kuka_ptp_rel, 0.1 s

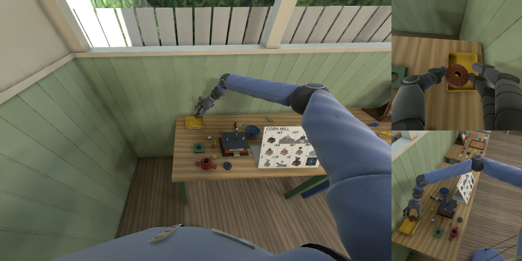R joints 82 19 -97 67 -51 18 134, 949 81 922, 3 56 -83, 99 9 9, 52, tips 0 -34 178, 15 43 178, -15 38 187. Torso joints 800. Base. Camera 139 4 1614, 67 8 -74, 11 -99 0

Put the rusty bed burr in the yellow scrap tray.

PTP_REL {A1 -0.05, A2 -3.01, A3 -2.06, A4 -4.46, A5 0.19, A6 2.26, A7 -2.15}
GRIP(37.1)
